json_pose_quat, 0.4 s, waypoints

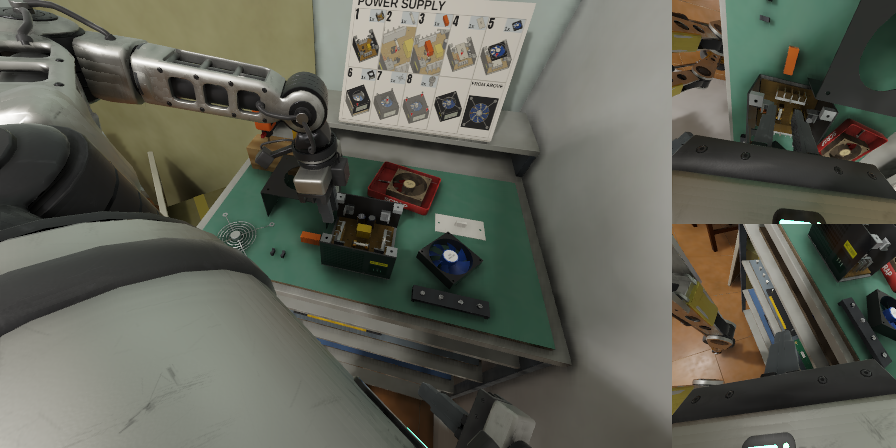R 231 -13 29, 17 76 -63, 86 20 47, 0. L 333 297 126, 7 -13 -99, 87 49 0, 23. Base. Head 44 51. Camera 95 53 505, 45 44 -78, 69 -72 0
{"right": {"position": [0.231, -0.013, 0.029], "rotation": [0.150, -0.487, -0.760, -0.404], "gripper": 0.000}, "left": {"position": [0.333, 0.297, 0.126], "rotation": [0.065, 0.502, 0.861, -0.038], "gripper": 0.023}, "base": [0.000, 0.000, 0.000], "head": [0.766, 0.889]}

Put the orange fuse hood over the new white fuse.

{"left": {"position": [0.309, 0.336, 0.071], "rotation": [0.003, 0.503, 0.864, 0.000]}, "head": [0.764, 0.888]}
